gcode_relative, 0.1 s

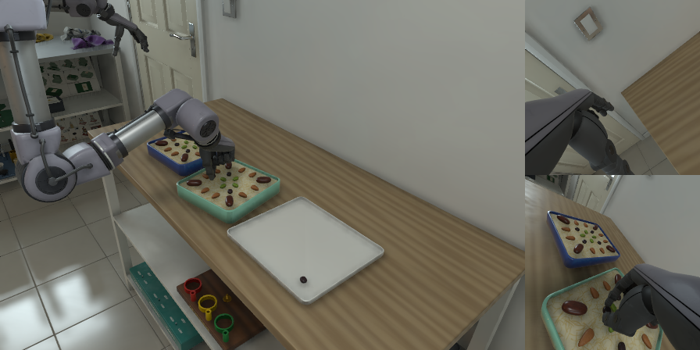R 391 -239 71, 0 0 -100, 79 62 0, 2, tips 15 34 124, 21 57 125, 5 43 71, -11 41 63, -27 38 57. L 454 443 251, 0 0 -100, -100 0 0, 96, tips 15 12 123, 26 -105 124, 5 -106 125, -16 -106 122, -40 -102 103. Base. Camera -62 -1054 613, 52 69 -51, 80 -60 1

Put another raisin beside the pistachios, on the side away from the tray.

T1 G91 G1 X0.2 Y0.0 Z-5.4 A0.0 B0.0 C0.0 S0.0
